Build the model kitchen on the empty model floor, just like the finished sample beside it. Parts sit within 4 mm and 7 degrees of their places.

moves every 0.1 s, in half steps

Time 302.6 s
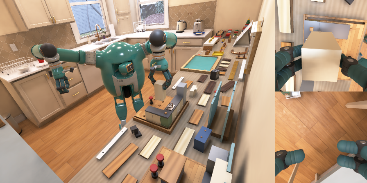C531 R386591429500600500522500402043t500469630i512529631m488529631e336544485 L518591412500600500417500555041t500529645i512471647m488471646e544553479

B497508483
B498503493
hold
hold
Li500508499
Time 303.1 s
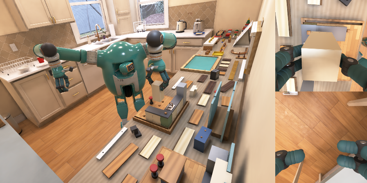C531 R384591432500600500519500402043t500469630i512529631m488529631e336544490 L515591411500600500418500558041t500529645i512471647m488471646e544553478

hold
hold
hold
L496512498
L495528496
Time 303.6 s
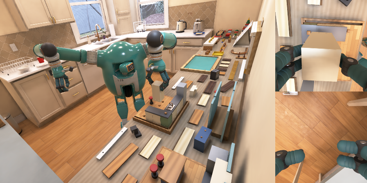C531 R384591432500600500519500402043t500469630i512529631m488529631e336544490 L515592411500600500418500558041t500529645i512470647m488471646e544554477

L496550498
L500562500
L503554501
L500534500
L498516501
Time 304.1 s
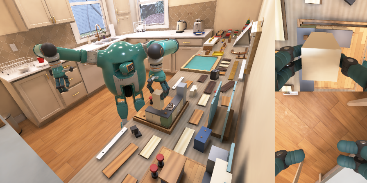C531 R384591432500600500519500402043t500469630i512529631m488529631e336544490 L515605411500600500418500558041t500529645i512470647m488471646e548560477

hold
hold
hold
L507500495
L513500491
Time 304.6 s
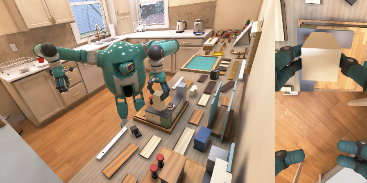C531 R384591432500600500519500402043t500469630i512529631m488529631e336544490 L516606410500600500418500558041t500529645i512470647m488471646e548561477

L524500486
L532502480498500501500
L532508480
L528516484
L516516489499500498500
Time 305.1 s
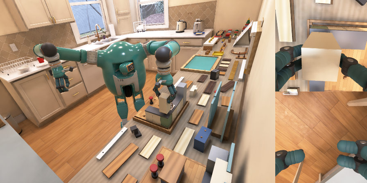C531 R384591432500600500519500402043t500469630i512529631m488529631e336544490 L523609406499600500418500558041t500529645i512470647m488471646e547562476

L508514494
hold
L502502499
hold
hold
hold
